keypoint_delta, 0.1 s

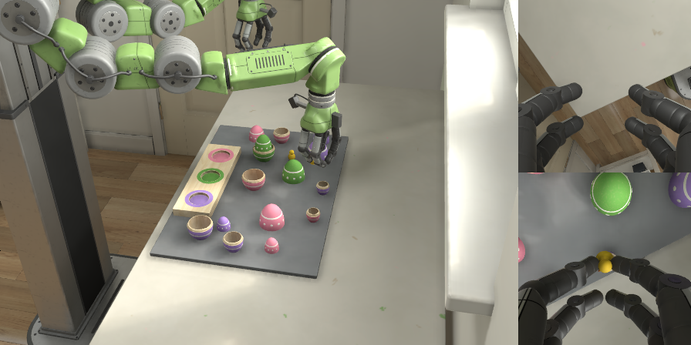R 113 835 1252, -1 100 1, 66 0 75, 9, tips 19 -12 146, 18 13 147, -18 8 145, -18 -10 145. L -44 790 1806, 0 100 0, -68 0 -74, 43, tips 18 30 147, 18 -29 146, -18 -29 146, -18 29 146. Base. Camera 946, -2 57 82, 100 3 0

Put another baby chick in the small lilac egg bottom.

R520514480504500508497500489t500503499i500497498m500500500r500500500 L500500500497500497503500504t500500500i500500500m500500500r500500500 B500500500
